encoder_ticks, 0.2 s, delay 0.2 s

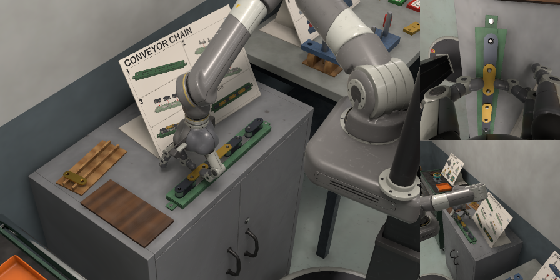R joints 37 71 72 127 116 -76 -65, 444 159 42, 1 0 -100, 99 -13 1, 17, tips 0 -23 156, 30 95 176, 0 17 158, -30 94 176. Torso joints 885. Base. Camera -189 1139 1210, 38 -63 -67, -85 -52 0
2467,2856,2864,3492,3370,1182,1307,17,0,-23,156,30,95,176,0,17,158,-30,94,176,885,0,0,2048

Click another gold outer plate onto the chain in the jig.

2467,2851,2863,3495,3373,1184,1307,1,0,-11,152,30,95,176,0,-4,149,-30,95,176,883,0,0,2048
